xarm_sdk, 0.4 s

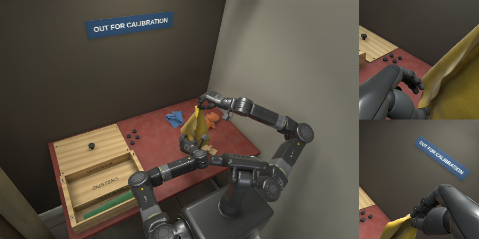R 487 -211 1278, 52 24 -82, 74 34 57, 0, tips 15 38 126, 24 51 126, 6 52 126, -10 43 56, -22 42 51. L 483 -180 1049, 55 -66 -50, -77 -64 0, 33, tips 15 -23 125, 23 -71 126, 6 -71 125, -10 -40 66, -21 -39 60. Base. Camera -194 369 2026, 60 -40 -69, -49 -87 9
right.set_servo_cartesian([486.7, -211.4, 1277.8, 145.0, 0.1, 114.7])
right.set_gripper_position(0)
right.move_thumb(14.9, 38.2, 125.8)
right.move_index(23.8, 50.8, 125.8)
right.move_middle(6.3, 51.7, 126.4)
right.move_ring(-9.9, 43.1, 56.1)
right.move_little(-21.9, 41.8, 51.0)
left.set_servo_cartesian([483.4, -180.5, 1049.0, -179.5, -59.8, -50.7])
left.set_gripper_position(294)
left.move_thumb(15.3, -23.0, 124.5)
left.move_index(23.4, -71.2, 125.7)
left.move_middle(6.4, -71.1, 125.5)
left.move_ring(-9.8, -40.3, 66.2)
left.move_little(-21.4, -39.2, 59.7)
base.move(0.0, 0.0, 0.0)

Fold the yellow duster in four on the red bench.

right.set_servo_cartesian([486.6, -211.3, 1277.9, 145.0, 0.1, 114.7])
right.move_thumb(16.1, 58.2, 119.1)
right.move_index(21.7, 43.3, 123.0)
right.move_middle(5.4, 42.6, 121.6)
right.move_ring(-10.0, 43.3, 56.0)
right.move_little(-21.4, 41.5, 51.4)
left.set_servo_cartesian([483.4, -180.5, 1048.9, -179.5, -59.8, -50.8])
left.set_gripper_position(296)
left.move_thumb(15.5, -22.7, 124.5)
left.move_index(23.5, -71.5, 125.8)
left.move_middle(6.4, -71.1, 125.6)
left.move_ring(-9.8, -40.4, 65.9)
left.move_little(-21.5, -39.4, 59.9)
base.move(-0.1, 0.0, 0.0)
